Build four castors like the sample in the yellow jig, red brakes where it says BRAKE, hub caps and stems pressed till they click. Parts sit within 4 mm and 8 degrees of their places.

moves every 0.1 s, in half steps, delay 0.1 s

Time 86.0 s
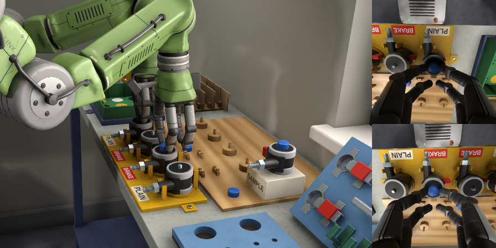C521 R499594472505600502465500594021t518480647i518518647m482512645r482488645e446553415 L484595511505600501465501594021t518518647i518481647m482490645r482512645e406551503

Rt500499500i500503500m500506501r500495501 Lm500493501r500506501
Rm500506501r500494501 Li500500499m500493501r500506501
Rt500501500m500506502r500494502 Lt500501500i500501500m500494501r500505501
Lm500496501
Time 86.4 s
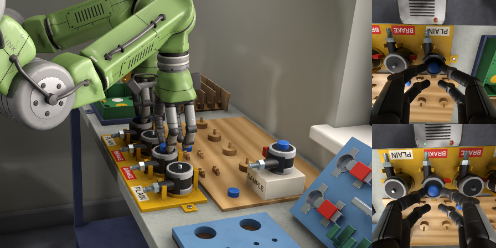C521 R499594472505600502465500594026t518478647i518521647m482517645r482484645e446553415 L484595511505600501465501594026t518520647i518478647m482484646r482517646e406551503

R498496499 L498496499m500497501r500502501
R498492499 L498492499
R499486497m500501500r500499500 L499486502
R501478491499500502500 L499478509501500503500
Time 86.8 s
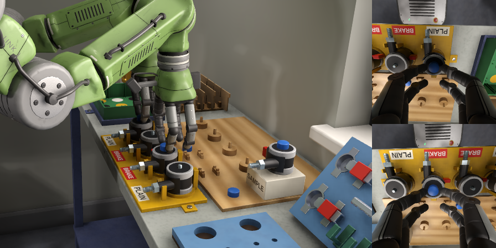C521 R499594472505600502465500594026t518479647i518521647m482520647r482480647e446553415 L484594511505600501465501594026t518521647i518479647m482480647r482520647e406551503

R505480482499500504500 L496480517
R508490474498500506500 L492490523498500506500
R507502476497500505500 L490502522498500506500
R503510488497500505500 L494510513498500506500
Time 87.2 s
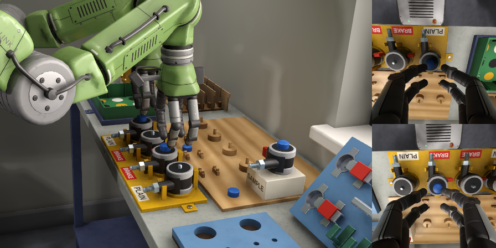C521 R500591468503600502465499594026t518479647i518521647m482521647r482479647e447551415 L483591514503600501465500594026t518521647i518479647m482479647r482521647e408549503

R501522496 L498522503
R499534497499500502500 L499534502
R501538496 L496538502502500501500
Li500497503
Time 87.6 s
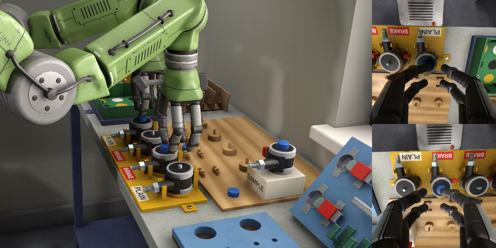C521 R500593467500600501465499594025t518479647i518520644m482521647r482479647e447551415 L483593515501600499465501594024t518521647i518481644m482479647r482521647e409549503

R503530492i500502504 L497530505i500496505
Ri500503506 Li500495506
Li500494507
Ri500503507 Li500494508
